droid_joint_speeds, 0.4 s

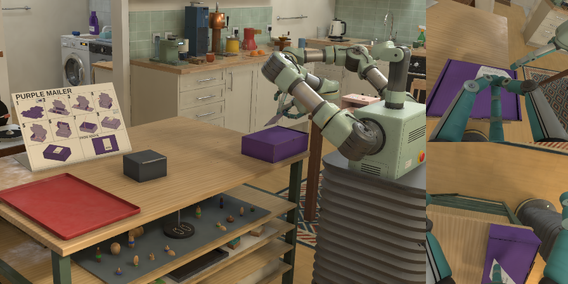R joints 124 22 -123 71 -98 109 25, 584 -214 1034, 3 -17 -99, -93 35 -8, 142, tips 0 -108 127, 93 53 131, -95 55 129. L joints 123 6 -102 124 -154 106 39, 495 -51 1065, 84 -9 -54, 31 -73 61, 0, tips 0 8 144, 6 1 145, -3 -4 145. Torso joints 274. Base. Camera -670 1713 1587, 63 -71 -30, -74 -67 3

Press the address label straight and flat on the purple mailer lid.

[-0.01, -0.04, 0.04, 0.05, 0.01, -0.01, 0.08, 0.00, 0.000, 0.000, 0.000, 0.000, 0.000, 0.000, 0.000, 0.000, 0.000, 0.01, -0.07, -0.09, 0.03, -0.03, 0.03, 0.17, 0.85, 0.000, 0.000, 0.000, 0.000, 0.000, 0.000, 0.000, 0.000, 0.000, 0.001, 0.000, 0.000, 0.000]
